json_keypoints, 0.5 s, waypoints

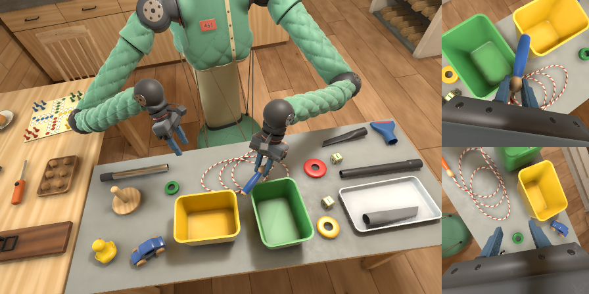R 629 -284 254, 39 18 -90, 86 -41 29, 55. L 777 -49 192, 29 -35 -89, -81 -58 -4, 23. Camera 1161 -207 915, -59 6 -81, 27 96 -12
{"right": {"points": [581.9, -304.8, 362.4, 596.6, -268.0, 243.0, 661.4, -299.0, 265.1]}, "left": {"points": [741.9, -6.6, 298.5, 759.5, -61.0, 190.9, 794.5, -36.0, 192.5]}}

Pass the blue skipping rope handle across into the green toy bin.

{"right": {"points": [581.6, -304.7, 362.5, 596.3, -267.9, 243.2, 661.1, -298.9, 265.2]}, "left": {"points": [804.4, -11.7, 307.1, 844.3, -39.2, 196.9, 851.4, -20.5, 196.6]}}
